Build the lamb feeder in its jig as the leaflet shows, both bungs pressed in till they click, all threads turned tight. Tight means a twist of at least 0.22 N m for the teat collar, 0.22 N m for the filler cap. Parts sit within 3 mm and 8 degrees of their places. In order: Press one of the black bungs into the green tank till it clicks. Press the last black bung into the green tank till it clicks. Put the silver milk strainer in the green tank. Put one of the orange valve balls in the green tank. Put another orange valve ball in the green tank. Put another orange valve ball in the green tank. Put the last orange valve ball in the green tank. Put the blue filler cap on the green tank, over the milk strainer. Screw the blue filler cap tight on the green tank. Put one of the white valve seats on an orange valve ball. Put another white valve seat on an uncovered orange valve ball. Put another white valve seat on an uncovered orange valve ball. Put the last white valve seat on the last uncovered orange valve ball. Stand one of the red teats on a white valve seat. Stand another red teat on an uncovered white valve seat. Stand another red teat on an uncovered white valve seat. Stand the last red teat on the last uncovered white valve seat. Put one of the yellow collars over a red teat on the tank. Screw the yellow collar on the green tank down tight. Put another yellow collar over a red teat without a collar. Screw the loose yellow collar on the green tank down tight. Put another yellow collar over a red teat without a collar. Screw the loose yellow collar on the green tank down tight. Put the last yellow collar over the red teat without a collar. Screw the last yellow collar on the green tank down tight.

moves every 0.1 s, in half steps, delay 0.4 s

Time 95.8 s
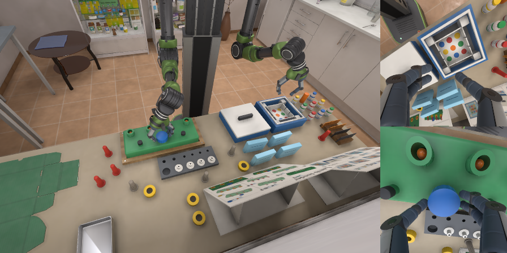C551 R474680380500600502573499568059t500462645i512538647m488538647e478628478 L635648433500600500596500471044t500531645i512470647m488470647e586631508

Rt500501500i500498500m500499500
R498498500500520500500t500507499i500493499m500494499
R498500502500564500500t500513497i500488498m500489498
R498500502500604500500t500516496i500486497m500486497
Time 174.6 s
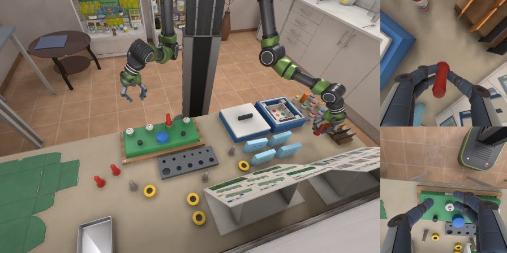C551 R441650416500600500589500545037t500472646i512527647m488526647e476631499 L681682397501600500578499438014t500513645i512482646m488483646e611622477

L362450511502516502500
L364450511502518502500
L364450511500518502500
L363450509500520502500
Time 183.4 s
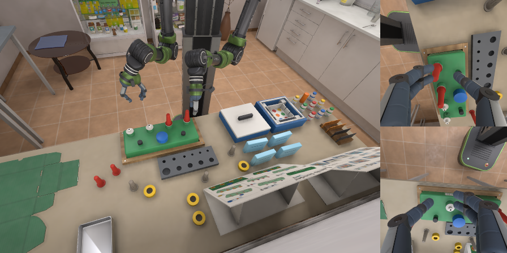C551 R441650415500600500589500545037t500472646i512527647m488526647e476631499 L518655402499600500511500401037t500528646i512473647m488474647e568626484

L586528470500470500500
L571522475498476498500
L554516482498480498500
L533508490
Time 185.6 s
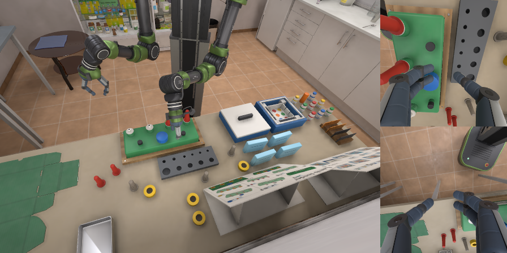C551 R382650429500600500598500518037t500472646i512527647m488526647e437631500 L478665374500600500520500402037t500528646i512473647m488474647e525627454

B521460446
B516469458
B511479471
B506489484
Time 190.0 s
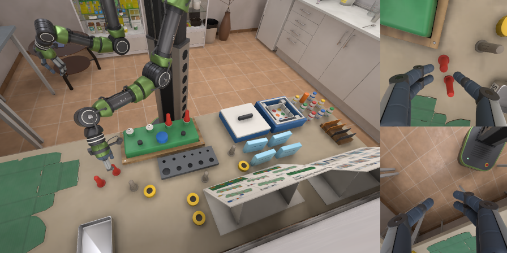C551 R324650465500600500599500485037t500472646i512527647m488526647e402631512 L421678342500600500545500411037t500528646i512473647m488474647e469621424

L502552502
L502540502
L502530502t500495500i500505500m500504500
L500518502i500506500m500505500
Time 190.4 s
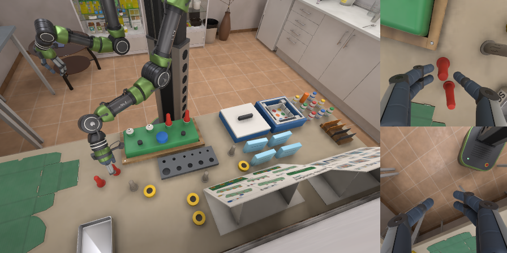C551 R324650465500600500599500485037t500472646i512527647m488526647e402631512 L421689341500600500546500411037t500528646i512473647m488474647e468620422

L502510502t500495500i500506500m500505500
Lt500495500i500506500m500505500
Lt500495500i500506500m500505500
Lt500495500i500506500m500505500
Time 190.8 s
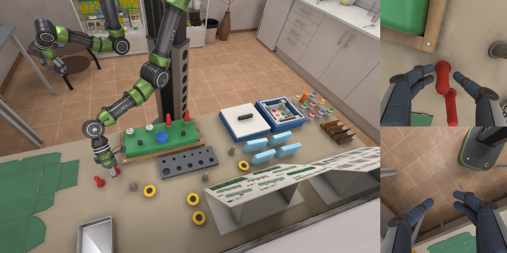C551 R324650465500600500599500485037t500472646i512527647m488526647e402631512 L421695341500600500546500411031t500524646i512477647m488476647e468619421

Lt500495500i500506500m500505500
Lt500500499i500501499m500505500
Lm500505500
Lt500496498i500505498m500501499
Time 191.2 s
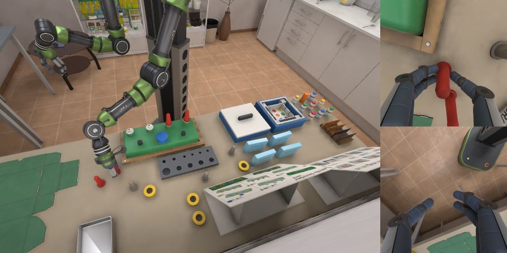C551 R324650465500600500599500485037t500472646i512527647m488526647e402631512 L421695341500600500546500411020t500519646i512483647m488482647e468619421

Lt500491497i500507498m500502498
Lt500489497i500508498m500504498
hold
L500488502t500492498i500509497m500506498
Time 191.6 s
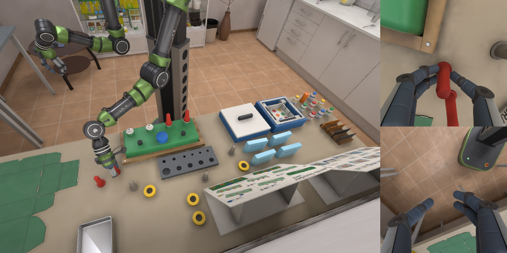C551 R324650465500600500599500485037t500472646i512527647m488526647e402631512 L421695341500600500546500411018t500520645i512484647m488485647e468619421

L500472502
L503448506
L508428513i500509497
L519412527t500492497
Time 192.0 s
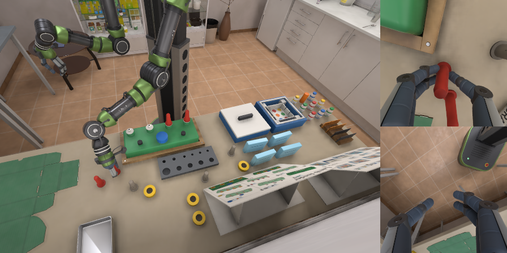C551 R324650465500600500599500485037t500472646i512527647m488526647e402631512 L421695341500600500546500411015t500516645i512484647m488484646e468620421

L533404545t500491497i500509497m500506498
L547406567t500490497i500510497m500507498
L558416585
L565428598
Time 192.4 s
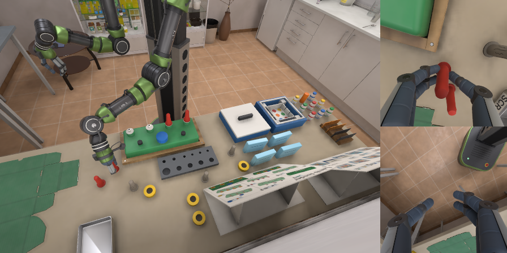C551 R324650465500600500599500485037t500472646i512527647m488526647e402631512 L422685343500600500546500411014t500516645i512485647m488485646e470621424

L570436603i500510496
L570440607
L572442607
L572444607
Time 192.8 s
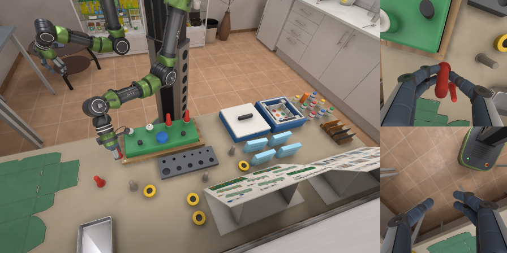C551 R324650465500600500599500485037t500472646i512527647m488526647e402631512 L430671355499600499546500411013t500516645i512485647m488485646e479627435

L572444607
L570448603
L567452598
L559466587
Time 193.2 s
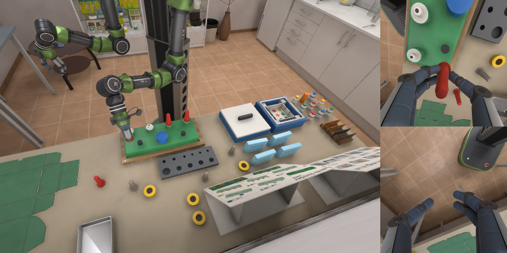C551 R324650465500600500599500485037t500472646i512527647m488526647e402631512 L442661372499600499546500411013t500516645i512486647m488486646e490630449

L550484572
L536502552
L522516531
L509520515
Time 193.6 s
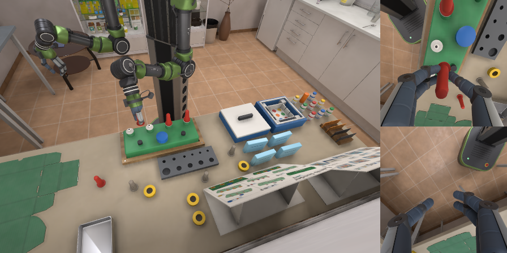C551 R324650465500600500599500485037t500472646i512527647m488526647e402631512 L452653388499600499546500411013t500516645i512486647m488486646e501630460

L503518506
L500512502
hold
hold
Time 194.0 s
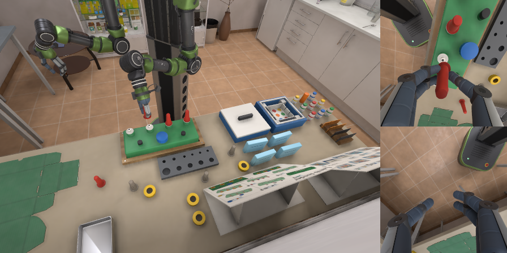C551 R324650465500600500599500485037t500472646i512527647m488526647e402631512 L457654395500600500546500411013t500516645i512486647m488486646e507629466

hold
L500522502
L498544500
L498560500
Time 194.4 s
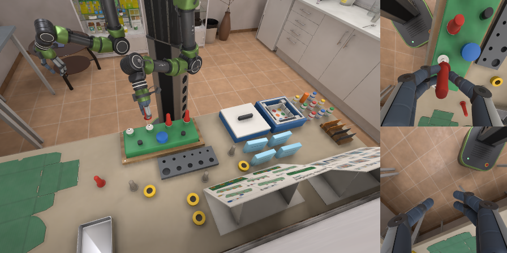C551 R324650465500600500599500485037t500472646i512527647m488526647e402631512 L457656395500600500546500411013t500516645i512486647m488486646e508629466

L500560500
L502552502
L502544502
L502534502
L500526502
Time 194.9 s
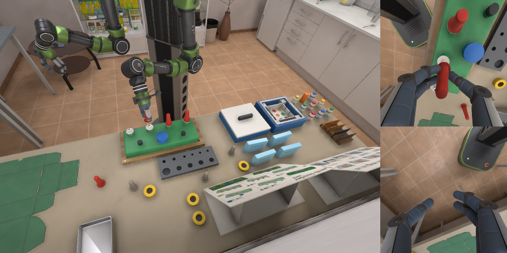C551 R324650465500600500599500485037t500472646i512527647m488526647e402631512 L456663394500600500546500411013t500516645i512486646m488486646e509629467

hold
hold
L502506502
hold
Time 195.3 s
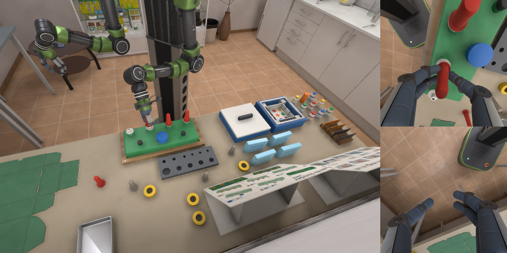C551 R324650465500600500599500485037t500472646i512527647m488526647e402631512 L456670394500600500546500411013t500516645i512486646m488486646e510629468

Li500512496
hold
L501500504
L500504502
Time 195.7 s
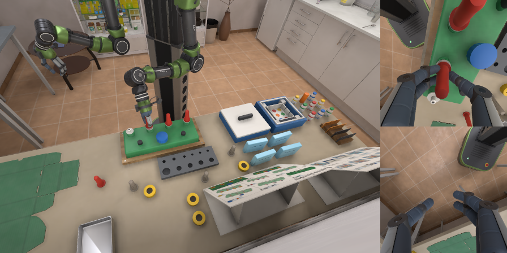C551 R324650465500600500599500485037t500472646i512527647m488526647e402631512 L456672394500600500546500411014t500516645i512485647m488486646e510629469

L500508502
L502510502
L502508502t500495498i500506498m500503499
Lt500499500i500501500m500501500
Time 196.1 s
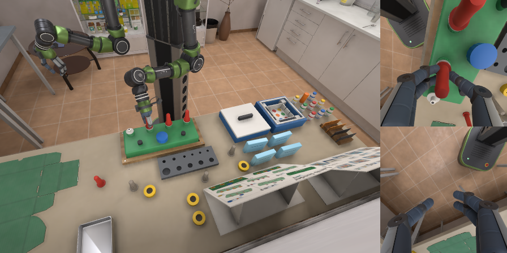C551 R324650465500600500599500485037t500472646i512527647m488526647e402631512 L456672394500600500546500411015t500517646i512484647m488485646e510629469

L502502502t500501500i500499500m500498500
Lt500502500i500497500m500497500
Lt500503500i500496500m500496500
Lt500508500i500492500m500491500
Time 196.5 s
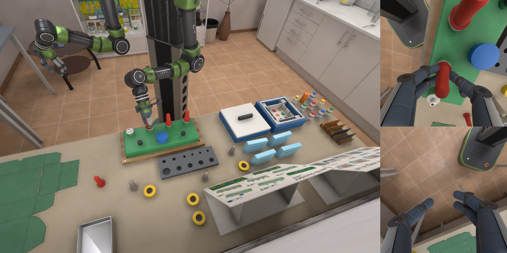C551 R324650465500600500599500485037t500472646i512527647m488526647e402631512 L456673394500600500546500411016t500517646i512484647m488485646e510629469

Lt500509500i500490500m500489500
Lt500506499i500494499m500493500
hold
hold
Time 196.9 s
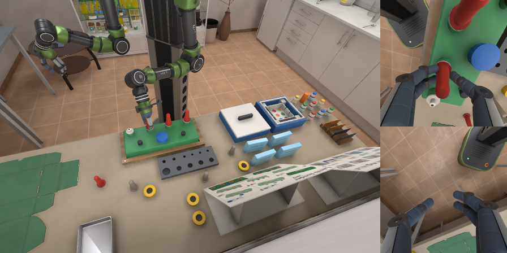C551 R324650465500600500599500485037t500472646i512527647m488526647e402631512 L456674394500600500546500411022t500520646i512481647m488482647e511629469

hold
hold
L500472502500506500500
L500442502500514500500
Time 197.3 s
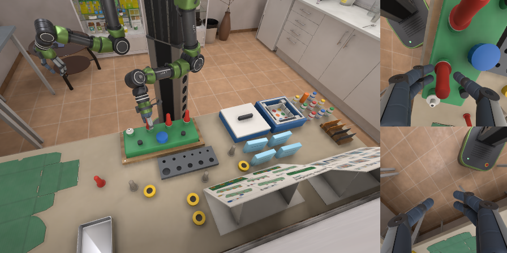C551 R324650465500600500599500485037t500472646i512527647m488526647e402631512 L456674394500600500546500411037t500528645i512474646m488474647e511629469

L500408500500522500500
L497394494500528500500
L475408466500532500500
L451438432500534500500
L430478405500534500500
L419506391500536500500
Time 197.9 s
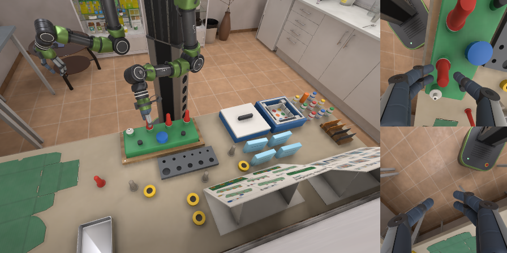C551 R324650465500600500599500485037t500472646i512527647m488526647e402631512 L456664394500600500539500408037t500528645i512473646m488474647e510629468

L416524387498536500500
L418532387498536500500
L419534389498536500500
L419536389498536502500
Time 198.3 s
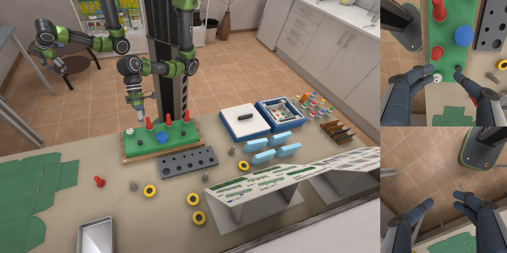C551 R324650465500600500599500485037t500472646i512527647m488526647e402631512 L448655384500600500521500402037t500528645i512473646m488474647e498631457

L419536389498536502500
L419536389498534502500
L419536389498534502500
L419536391498534502500
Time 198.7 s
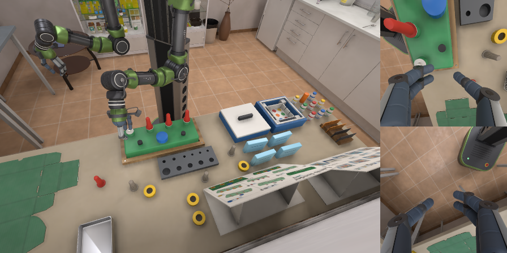C551 R324650465500600500599500485037t500472646i512527647m488526647e402631512 L434660365501600501500501400037t500528645i512473646m488474647e486629443

L422538396498532502500
L430538407498530502500
L444542425498526502500
L459542444498522502500
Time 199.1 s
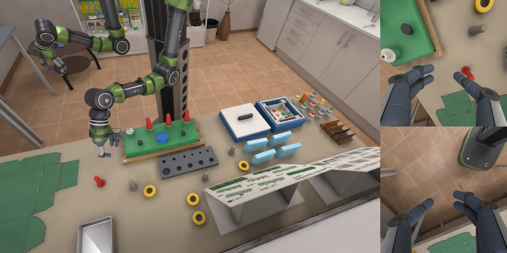C551 R324650465500600500599500485037t500472646i512527647m488526647e402631512 L421666346501600501480501402037t500528645i512473646m488474647e475624428

L476540470
L490532488
L498520498
hold
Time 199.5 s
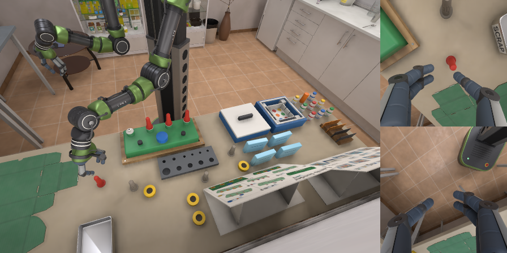C551 R324650465500600500599500485037t500472646i512527647m488526647e402631512 L409673331501600501464501407037t500528645i512473646m488474647e466616415

hold
hold
L504522499
L504542497
